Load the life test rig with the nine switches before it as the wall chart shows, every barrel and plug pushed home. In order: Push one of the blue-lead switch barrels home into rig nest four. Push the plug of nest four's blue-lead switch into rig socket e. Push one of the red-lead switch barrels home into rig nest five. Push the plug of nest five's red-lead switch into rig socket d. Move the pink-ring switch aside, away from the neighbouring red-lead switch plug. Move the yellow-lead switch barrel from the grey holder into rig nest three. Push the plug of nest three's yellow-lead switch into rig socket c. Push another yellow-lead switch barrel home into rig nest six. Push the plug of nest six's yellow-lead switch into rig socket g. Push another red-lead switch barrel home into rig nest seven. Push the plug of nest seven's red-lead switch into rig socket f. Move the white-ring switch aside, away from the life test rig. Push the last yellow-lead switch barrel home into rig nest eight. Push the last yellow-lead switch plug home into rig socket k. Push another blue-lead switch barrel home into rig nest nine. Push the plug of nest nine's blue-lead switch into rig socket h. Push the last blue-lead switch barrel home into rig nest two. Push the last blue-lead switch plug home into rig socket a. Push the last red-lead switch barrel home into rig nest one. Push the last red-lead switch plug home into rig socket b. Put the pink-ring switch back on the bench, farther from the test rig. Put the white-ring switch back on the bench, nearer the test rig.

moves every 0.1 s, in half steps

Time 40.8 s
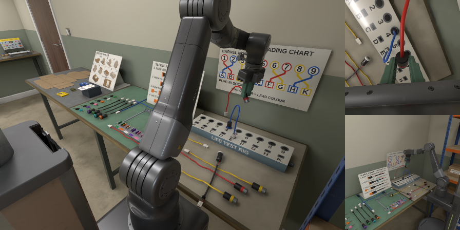C530 R585592441498599512590496543022e522500377

R501576494527500511500
R500572496536500516500
R500568496545500521500
R500566498551500523500
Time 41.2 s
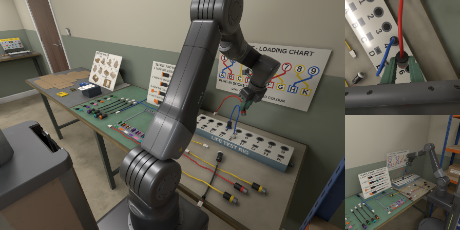C530 R585609441487592536590496543022e529502375

R500562498549500521500
R500556496542500518500
R500550498534500514500
R500546498525500509500
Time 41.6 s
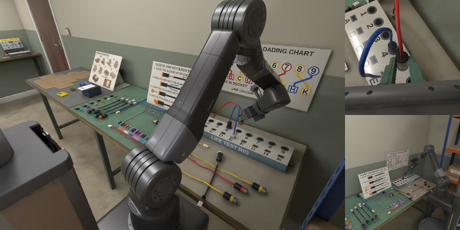C530 R586622440476575562591496541022e543509373

R500536498515500504500
R498524498
hold
hold
